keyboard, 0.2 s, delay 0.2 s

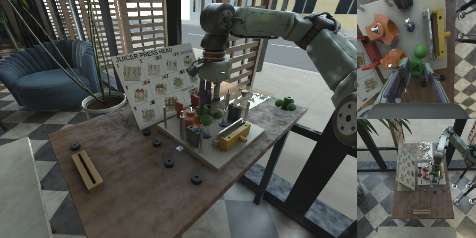R 97 274 505, 0 100 0, 48 0 -87, 34. Base. Camera 422, -1 54 84, 100 1 0

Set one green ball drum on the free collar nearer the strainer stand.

> f4 x10
